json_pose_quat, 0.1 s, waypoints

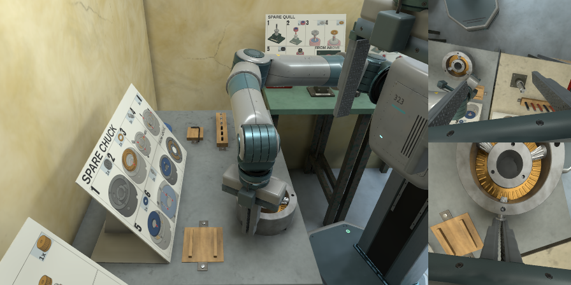R 621 66 50, -1 0 -100, -67 74 0, 5. L 527 222 414, 0 0 -100, 0 100 0, 128. Base. Camera 846 473 648, -25 -76 -59, -95 32 0
{"right": {"position": [0.621, 0.066, 0.050], "rotation": [0.003, 0.357, -0.934, -0.001], "gripper": 0.005}, "left": {"position": [0.527, 0.222, 0.414], "rotation": [0.001, 0.001, -1.000, 0.000], "gripper": 0.128}, "base": [0.000, 0.000, 0.000]}

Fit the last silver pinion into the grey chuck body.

{"right": {"position": [0.608, 0.054, 0.050], "rotation": [0.001, 0.357, -0.934, -0.001], "gripper": 0.008}, "left": {"rotation": [0.000, 0.001, -1.000, 0.000]}}
